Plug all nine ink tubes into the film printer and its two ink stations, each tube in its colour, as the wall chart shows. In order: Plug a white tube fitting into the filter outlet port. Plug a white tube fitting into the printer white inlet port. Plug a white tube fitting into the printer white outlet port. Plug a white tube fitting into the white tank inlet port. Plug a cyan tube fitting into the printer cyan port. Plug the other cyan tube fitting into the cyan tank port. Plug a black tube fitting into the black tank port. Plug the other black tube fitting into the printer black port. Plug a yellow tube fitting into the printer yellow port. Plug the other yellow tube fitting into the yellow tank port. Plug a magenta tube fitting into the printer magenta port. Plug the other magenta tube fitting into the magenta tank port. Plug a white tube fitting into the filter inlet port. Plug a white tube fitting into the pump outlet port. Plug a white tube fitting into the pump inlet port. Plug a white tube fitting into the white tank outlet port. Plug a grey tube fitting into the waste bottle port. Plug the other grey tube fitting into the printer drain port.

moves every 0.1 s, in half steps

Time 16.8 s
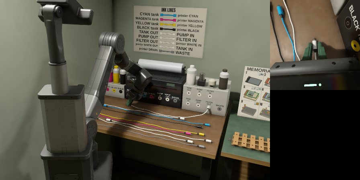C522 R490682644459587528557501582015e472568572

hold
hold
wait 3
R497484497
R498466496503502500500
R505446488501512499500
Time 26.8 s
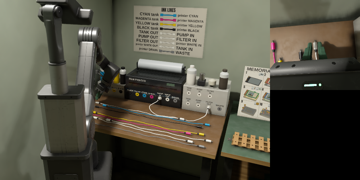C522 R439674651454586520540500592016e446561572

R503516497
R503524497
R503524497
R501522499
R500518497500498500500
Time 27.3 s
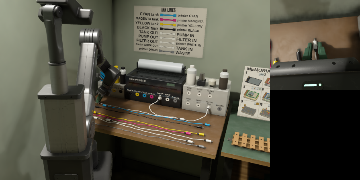C522 R440680651454586520540500592016e447564575

R499510499
hold
hold
R500498497500500500484
hold
hold
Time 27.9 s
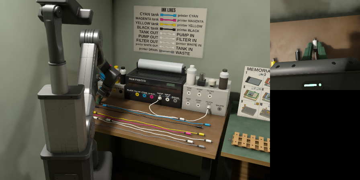C522 R440682651454587519539500592016e447565576

hold
hold
hold
R500482500
R504462498501504499500
R521438492501514499500
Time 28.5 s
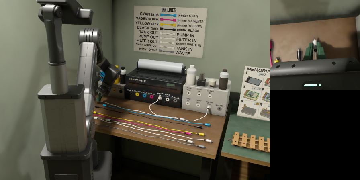C522 R441676650455587521541500591011e447563573

R543428485500524500500
R563430481500532500500
R574446478500538500500
R584462476500538500500
R594474474500538500500
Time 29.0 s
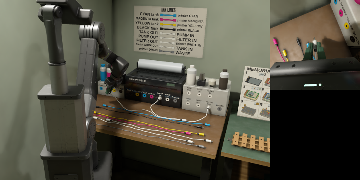C522 R460662645463586534568500574011e451553559

R601486472500538500500
R603496472499540499500
R605500471499540499500
R605498471500538500500
R606498469501538499500
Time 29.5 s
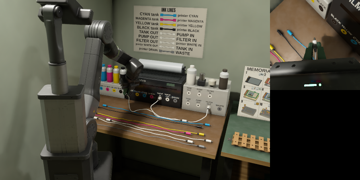C522 R486661639475586544588501548011e459551552

R606498469500540497500
R606498469499540499500
R606498469500538500500
R606500469501538499500
R606498469500538497500
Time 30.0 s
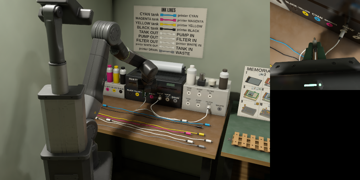C522 R518661630495586550600500510011e468552549

R605498468499540499500
R602502471500540500500
R592510478501538499500
R577520489500538497500
R550536507499538499500
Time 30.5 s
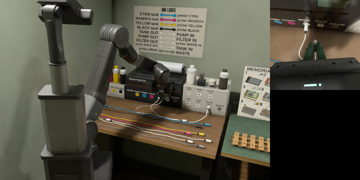C522 R543664625513587548596500474011e476555550

R528546523500534500500
R516536530501522499500
R510518528501510499500
R504504517
hold
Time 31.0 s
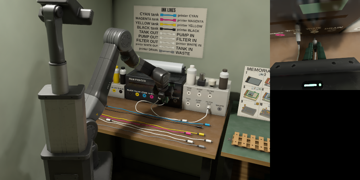C522 R547671631520587546592500460011e480561558

hold
hold
hold
hold
R497498497
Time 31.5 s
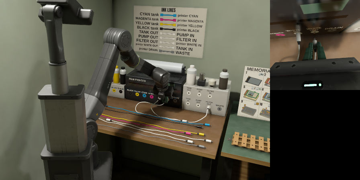C522 R546671631520587546592500460011e480561558

hold
hold
hold
R505496507
R509496514
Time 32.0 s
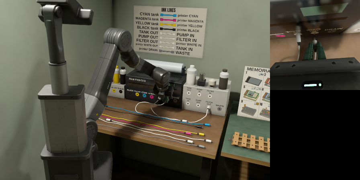C522 R547671632520587546592500460011e480561558

R509498517
R507498517499500499500
R505498515
R505496515
R507496517
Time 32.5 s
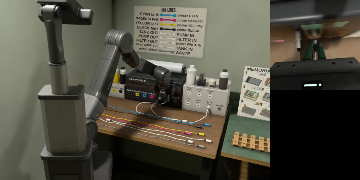C522 R549671636520587544592500460011e481564561

R507498519
R507498517
hold
R500496503
R497496497
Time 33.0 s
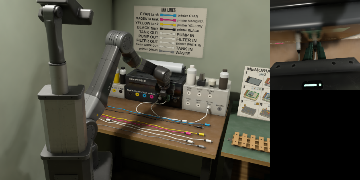C522 R550671637520587545592500460011e481564562

R496496496
hold
hold
R497496497501500501510
hold
hold
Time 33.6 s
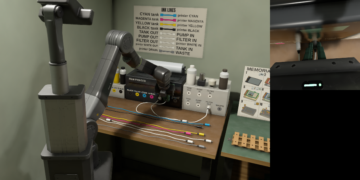C522 R550671637520587546592500460011e481564561

hold
hold
hold
hold
hold
R494486489
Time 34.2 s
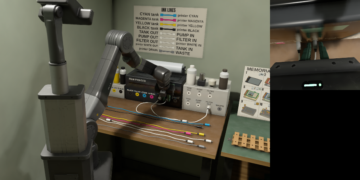C522 R549671637520587546592500460021e481564561

R490470478500502500494
R492454458500510500500
R496448445500520500500
R504464447501528499500
R515484457500534500500
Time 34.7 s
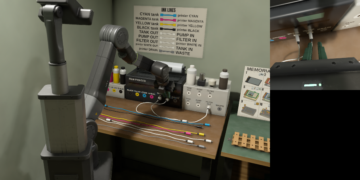C522 R549661626526586543586500448015e476556552

R519498464500538500500
R519498464499538499500
R518498462499538499500
R519498464500538500500
R519498464501538499500
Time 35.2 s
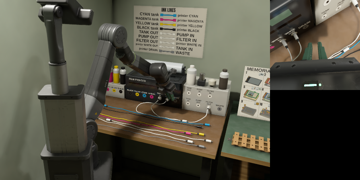C522 R554661617538587532565500424015e475555551

R519498461501538499500
R518498462500536500500
R519498461500536500500
R518498462499538499500
R518498462499538499500
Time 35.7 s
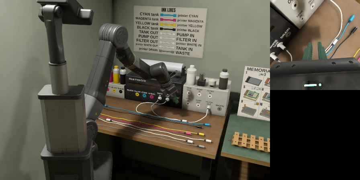C522 R560661607547587516532500405015e476555550

R518498462500538500500
R516498461500538500500
R515502462501538499500
R517506464501536499500
R517512464500536500500
